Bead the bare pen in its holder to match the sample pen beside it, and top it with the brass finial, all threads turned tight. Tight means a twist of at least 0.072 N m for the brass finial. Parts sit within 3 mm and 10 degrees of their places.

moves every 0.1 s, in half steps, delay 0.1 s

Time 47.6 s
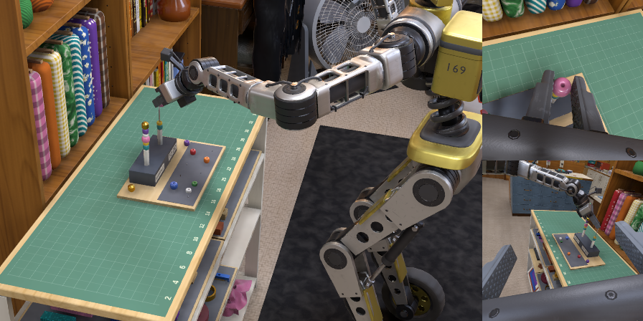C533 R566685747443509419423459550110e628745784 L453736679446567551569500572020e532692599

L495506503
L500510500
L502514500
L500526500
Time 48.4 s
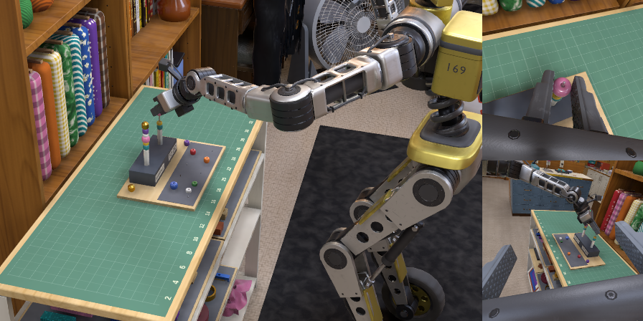C533 R566685747443509419423459550110e628745784 L452745680446567551569500572020e531694601

L500514500500500498510
L500504500
hold
hold
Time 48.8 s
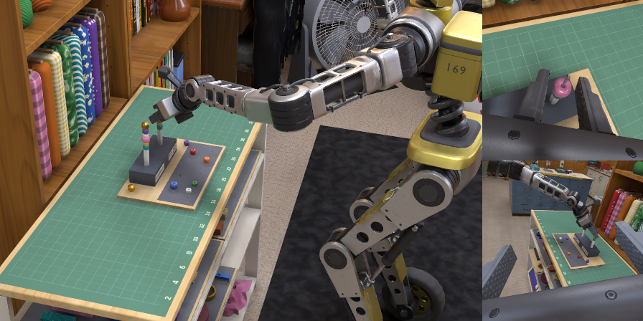C533 R566685747443509419423459550110e628745784 L452749680447567551569500572030e530695602

hold
hold
L516484481500498500500
L534472460498496500500
L542492441498494498500
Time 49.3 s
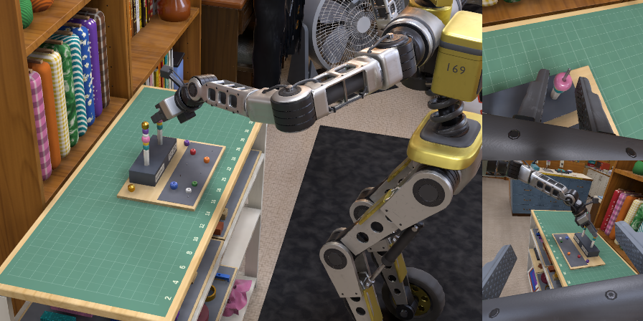C533 R566685747443509419423459550110e628745784 L454746677446567550568500573030e532694600

L540524430499494496497
L538542426497494495500
L538546426496494497493
L536548425498494498500
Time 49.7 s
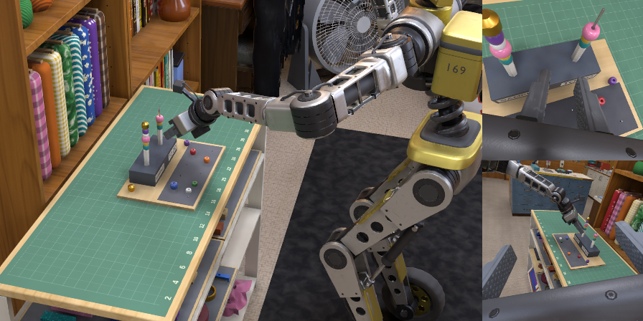C533 R566685747443509419423459550110e628745784 L462750663445569547565500576027e541691589

L534548425499494496497
L533546431497494495500
L532542437496494497500
L528536446496492497500
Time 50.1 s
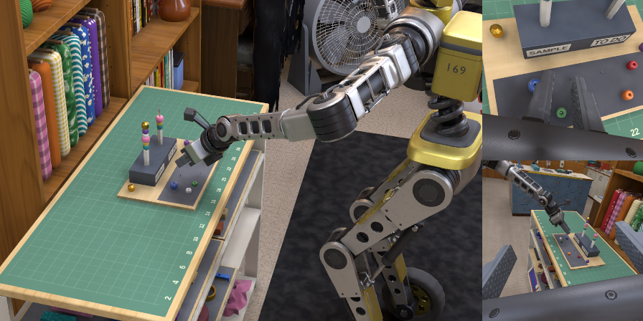C533 R566685747443509419423459550110e628745784 L471762645445572543561500579020e549688582

L523530453497492495500
L517524463497494495500
L511518472498494498500
L507510485
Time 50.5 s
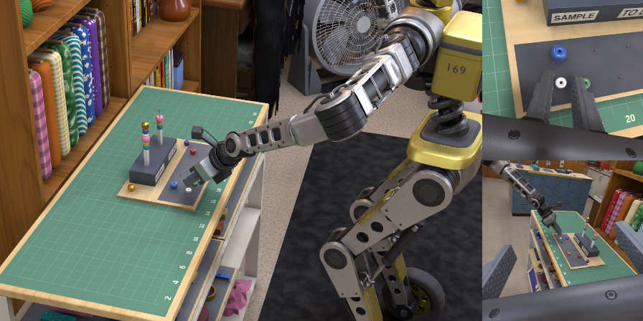C533 R566685747443509419423459550110e628745784 L475767637445574539557500582020e554686580

hold
hold
hold
L499508508
L497516516
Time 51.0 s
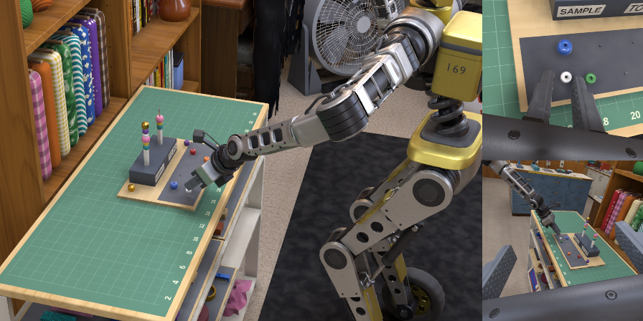C533 R566685747443509419423459550110e628745784 L476769635444574537555500583020e554686579

L495520515
L492520511498500500500
L488518510
L488514508
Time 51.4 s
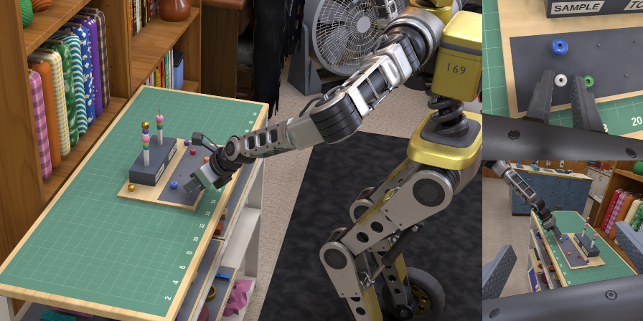C533 R566685747443509419423459550110e628745784 L475772637444574537556500583020e551689581

L491508504
L495504503
hold
hold
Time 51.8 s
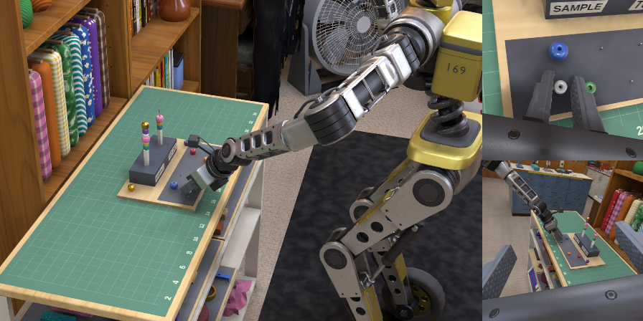C533 R566685747443509419423459550110e628745784 L473775639445575537556500583020e549690583

L500500498500500500490
hold
L500500500
hold
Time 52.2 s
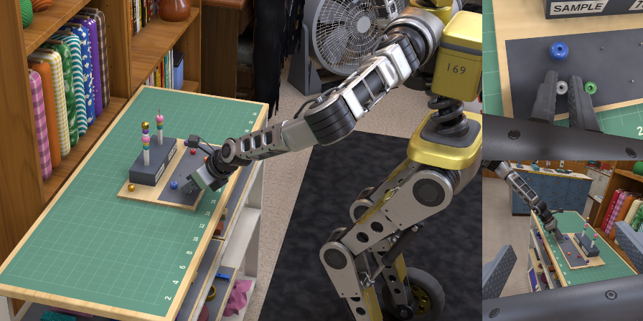C533 R566685747443509419423459550110e628745784 L473775639445575537556500583014e549690583

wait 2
L498468500
L497434504
L494420519
L485422538
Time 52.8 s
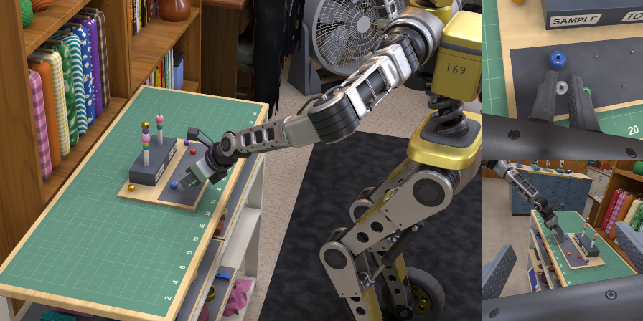C533 R566685747443509419423459550110e628745784 L473770639444574537555500583014e551688581

L473432556
L468444571
L465450577
L463452576e450508537
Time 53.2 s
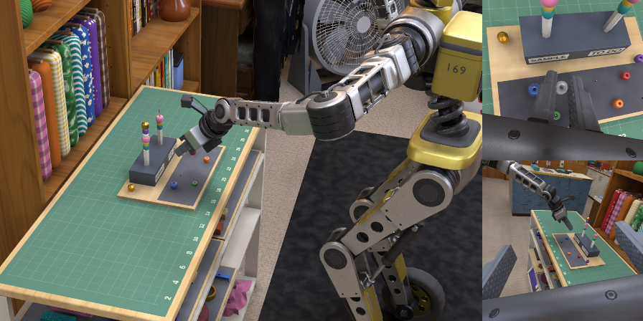C533 R566685747443509419423459550110e628745784 L468753651445575537556500583014e548688583

L466454573
L469456567
L475464558
L479468549
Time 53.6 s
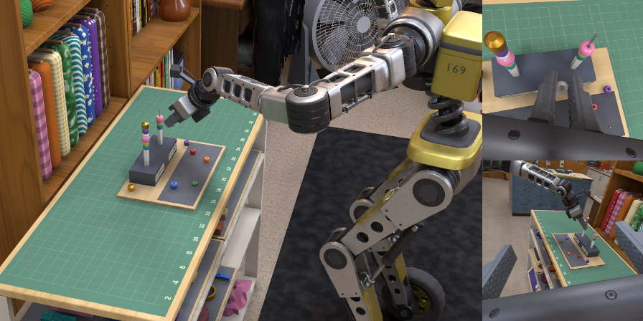C533 R566685747443509419423459550110e628745784 L460742667445575537556500583014e537690593

L483476537
L487482528
L493490515
L497498504
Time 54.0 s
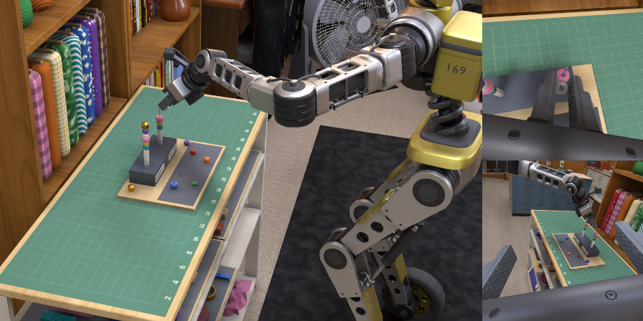C533 R566685747443509419423459550110e628745784 L456737676445575537556500583014e531690599

hold
hold
hold
L491500506
L481500513
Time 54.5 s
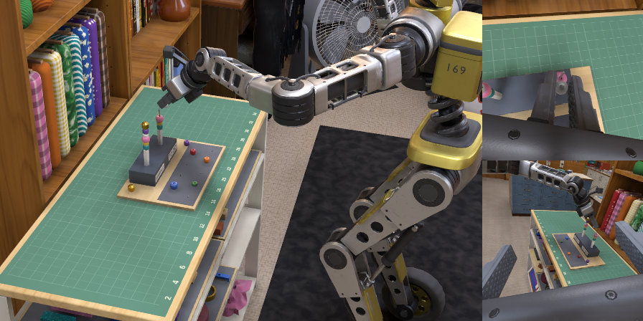C533 R566685747443509419423459550110e628745784 L456736677445575537556500583014e531690600

L479500514
L484500511
L491502506
L497504504
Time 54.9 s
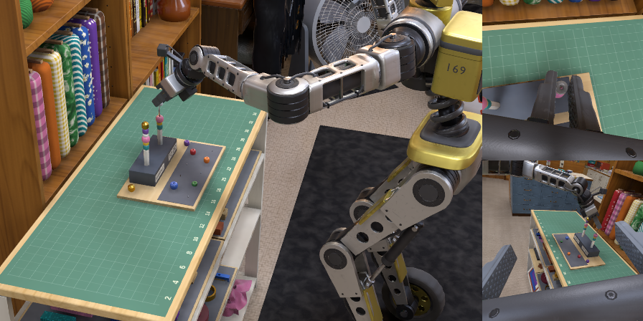C533 R566685747443509419423459550110e628745784 L452737679445575537556500583014e529691603

L500510500
L500516500
L500530500
L500540500
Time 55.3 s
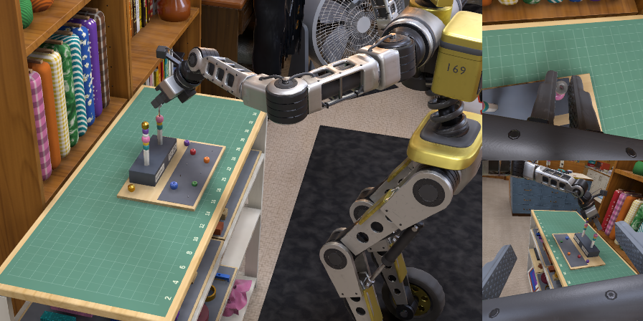C533 R566685747443509419423459550110e628745784 L452739680445575537556500583014e528692604

L500530500
L500514500500500500510
L500504500
hold
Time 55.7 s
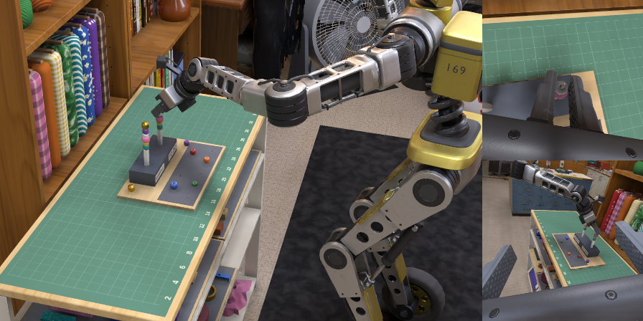C533 R566685747443509419423459550110e628745784 L452745680445575537556500583025e528694604

hold
hold
L500500500
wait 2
L524486492502504502500
L549480489505512505500
L553518502505516505500
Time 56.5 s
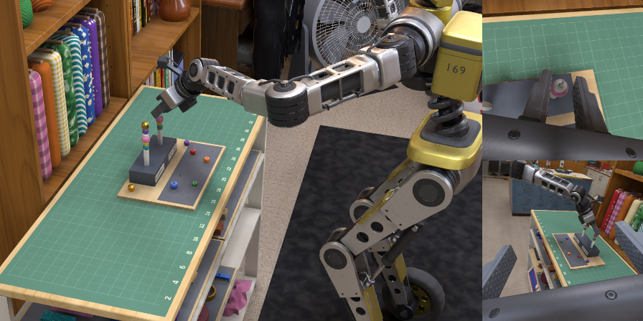C533 R566685747443509419423459550110e628745784 L452745680445574537556500583024e529693603

L547566521505518505497
L545586531507520505500
L543580531507520505500e501522504
L538568527505520505500
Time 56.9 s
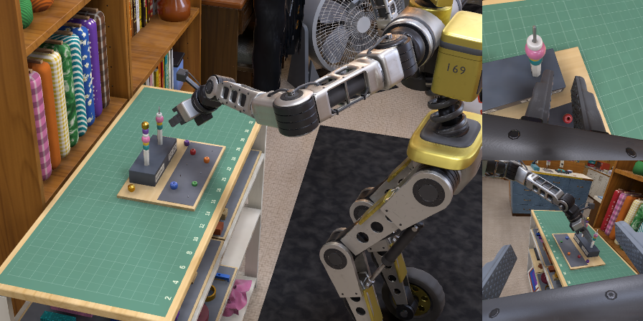C533 R566685747443509419423459550110e628745784 L463752681447570547566500575021e533697598

L530558522505518507500
L523544517507518507500
L518530514507518505500
L511516506
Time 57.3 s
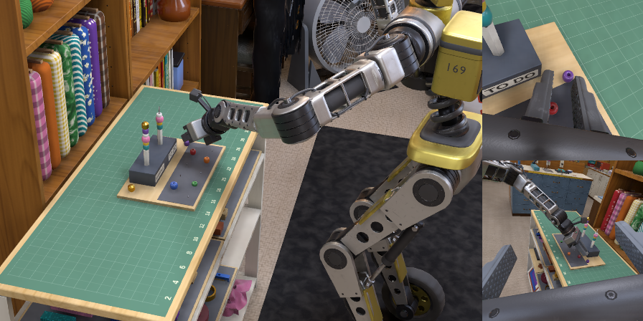C533 R566685747443509419423459550110e628745784 L472767687452565559577500563021e533701599

L504506501
L500500500500502500500
hold
hold
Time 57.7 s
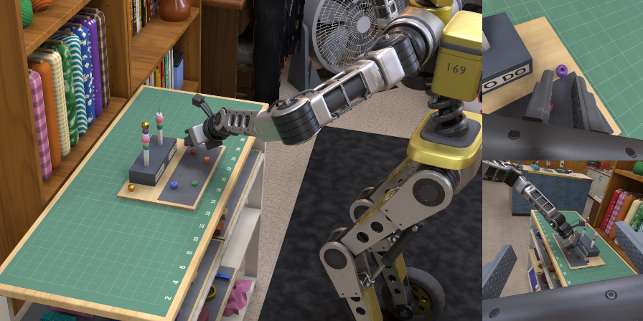C533 R566685747443509419423459550110e628745784 L473769688454563563581500559021e533702600

L492512513
L481522525
L481524527
L484520521
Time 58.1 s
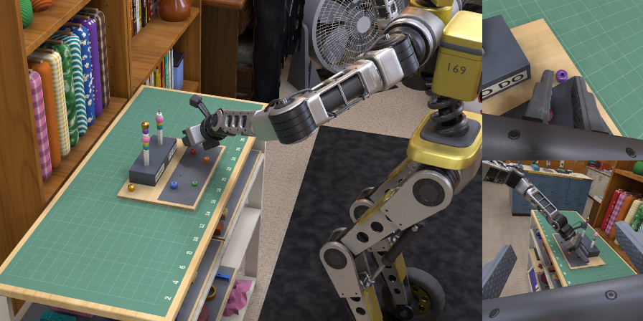C533 R566685747443509419423459550110e628745784 L471772691454563563581500559021e531703603

L490514512
L495506505
hold
hold
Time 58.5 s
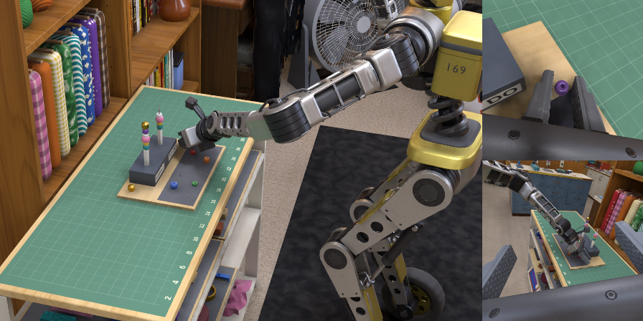C533 R566685747443509419423459550110e628745784 L469775694454563563581500559021e529706607

hold
L500500500500500500490
hold
hold
hold
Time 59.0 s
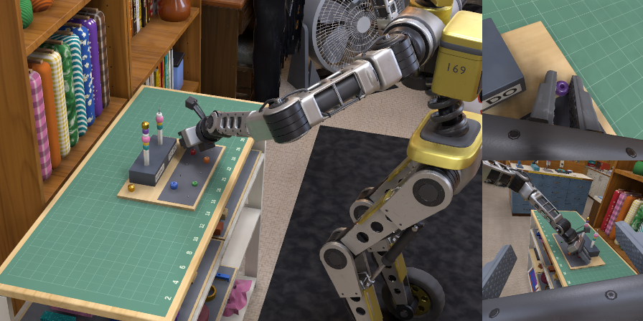C533 R566685747443509419423459550110e628745784 L469775694454563563581500559015e529706607

hold
hold
L498464498500494500500
L495426495500488500500e509478475
L489408484500480500500e509470471
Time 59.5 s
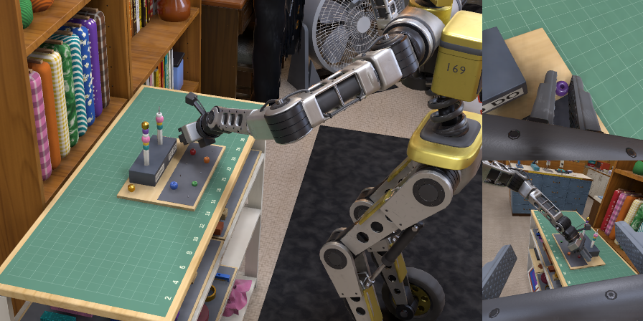C533 R566685747443509419423459550110e628745784 L468769694452563561579500562015e530705606

L479404472500472500500e511472472
L471410458500470500500e511470474
L467418451500470500500
L468430453500470500500
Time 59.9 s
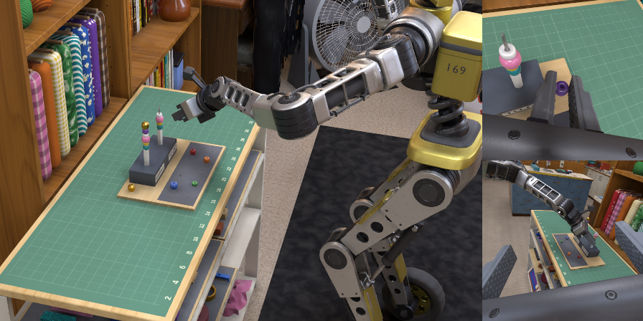C533 R566685747443509419423459550110e628745784 L463749686441563550564500577015e532698600

L473444460500468500500
L478456467500468500500
L482468474500472500500
L490482486500482500500
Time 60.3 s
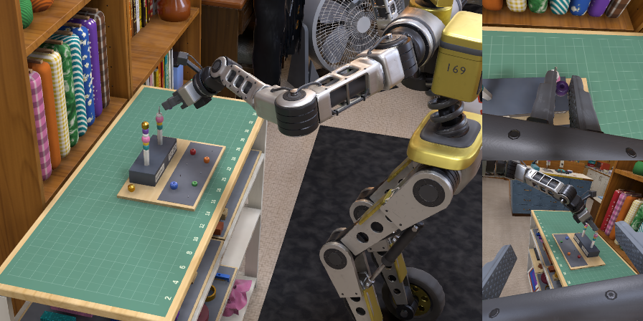C533 R566685747443509419423459550110e628745784 L458737678431563535544500590015e533695598

hold
hold
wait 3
L500502500
hold
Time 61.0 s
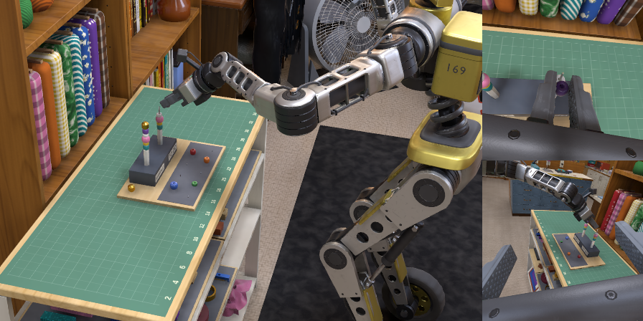C533 R566685747443509419423459550110e628745784 L457736677429563531540500592015e533695598

L500502502
hold
L500500500
L498500500
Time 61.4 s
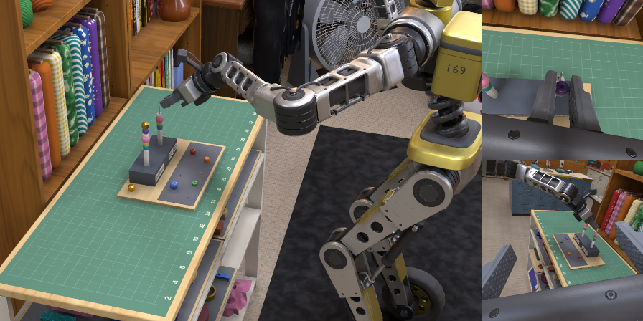C533 R566685747443509419423459550110e628745784 L457736677429563531540500592015e533695598

L489500506
L477500512
L475498514
L482500511500500502500
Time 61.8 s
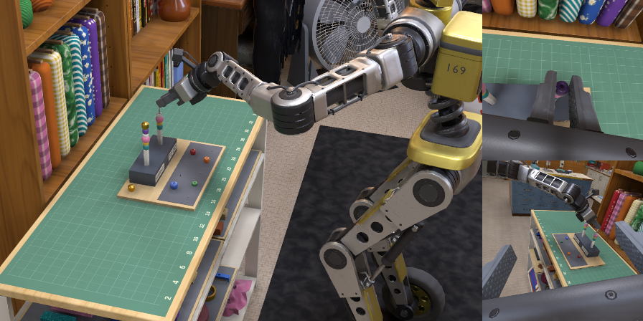C533 R566685747443509419423459550110e628745784 L454736678429563531540500592015e531696600

L489502504
L496506501
L500510500
L500514500
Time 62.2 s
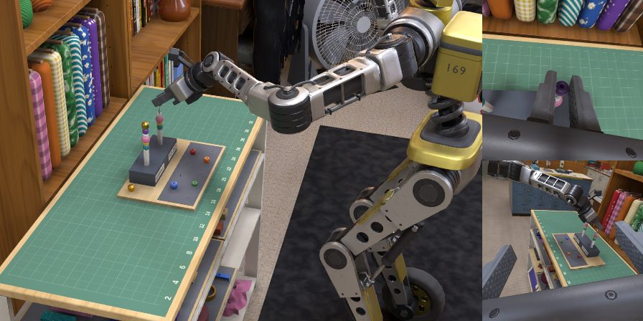C533 R566685747443509419423459550110e628745784 L451737680429563531540500592015e530697602

L500520500
L500526500
L500522500
L500512500500500500510
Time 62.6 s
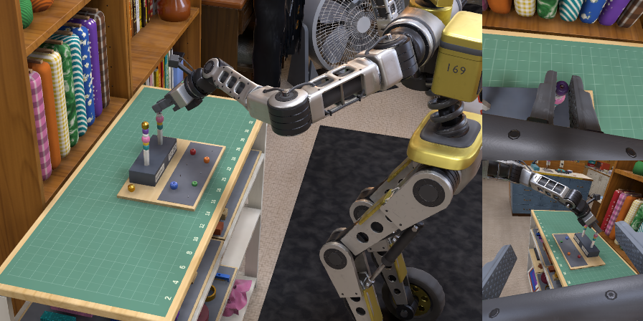C533 R566685747443509419423459550110e628745784 L451742680429563531540500592015e530698603

hold
hold
hold
hold
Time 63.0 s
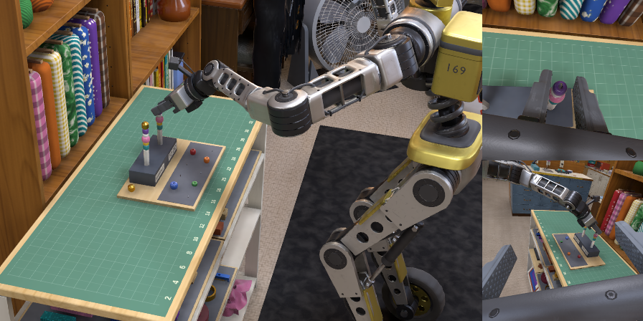C533 R566685747443509419423459550110e628745784 L451743680429563531540500592025e530699603

hold
hold
hold
L500498498
hold
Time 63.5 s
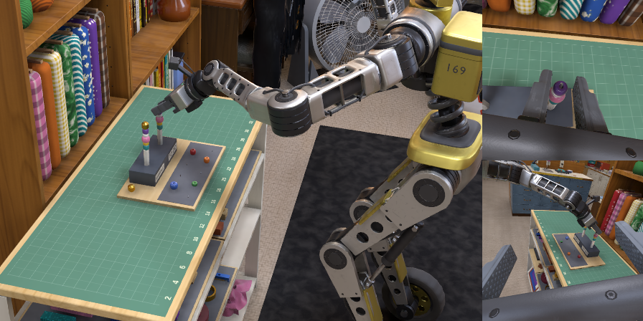C533 R566685747443509419423459550110e628745784 L452743680429563531540500592025e530699603

hold
hold
L522486482
L540476459
L527500432
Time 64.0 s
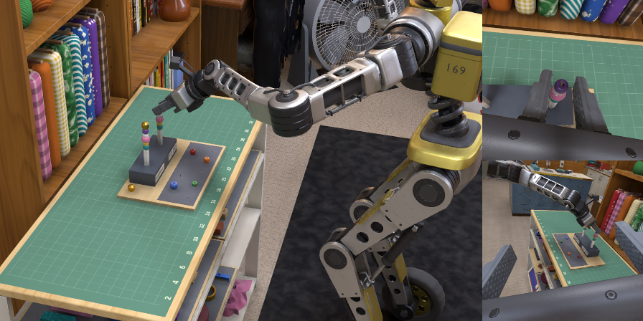C533 R566685747443509419423459550110e628745784 L453741678429563531540500592025e531698601

L504534415502500502500
L493550407
L491552407
L491550407502500502500
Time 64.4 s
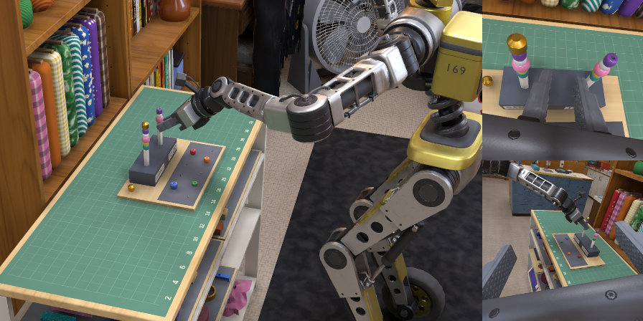C533 R566685747443509419423459550110e628745784 L456746661428562531540500592025e541694590

L491552409
L486554414500500502500
L480554425500500502500
L468552451
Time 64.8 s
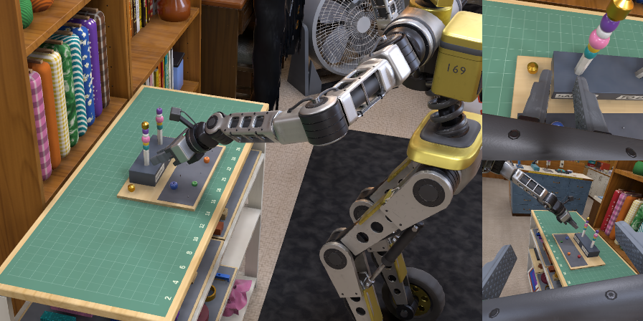C533 R566685747443509419423459550110e628745784 L454756643427561532540500592025e546692585

L461548478502500502500e470524527
L462538497e474524528
L469524504
L485514503
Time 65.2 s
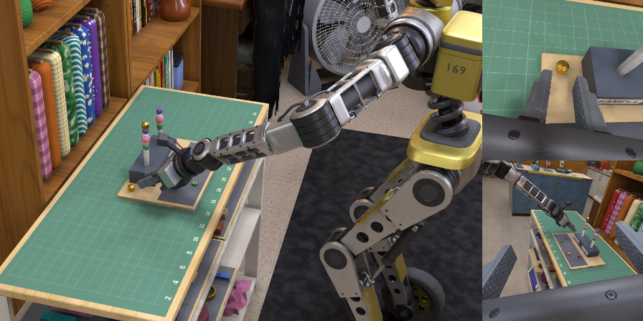C533 R566685747443509419423459550110e628745784 L446768634426559533540500592025e542697589

L495502503500500502500
hold
hold
L486510510
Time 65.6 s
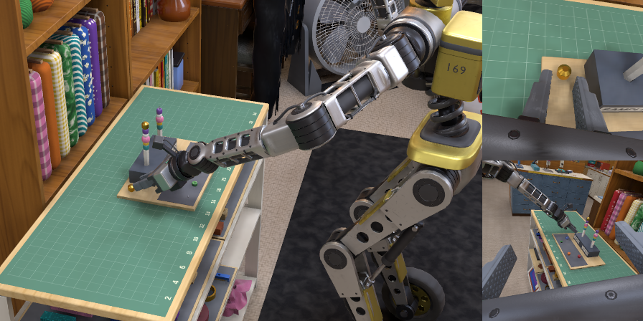C533 R566685747443509419423459550110e628745784 L444770635426559532540500592025e540699591

L475522516
L473522515
L478518510
L486510508
